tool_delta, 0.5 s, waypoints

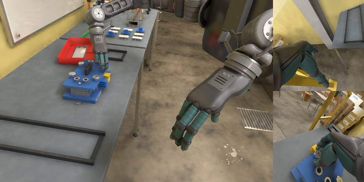R -130 447 862, 2 100 0, 26 -1 -97, 34, tips 14 22 124, 23 71 125, 6 72 125, -10 40 66. L 146 304 325, 0 100 0, 85 0 53, 96, tips 15 12 123, 21 -106 124, 4 -106 125, -12 -107 122. Base. Camera 533, 3 56 83, 100 -5 0

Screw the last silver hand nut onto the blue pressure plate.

R498500499501499432490t501503500i500498500m500492500r500500500 L500500500 B500500500
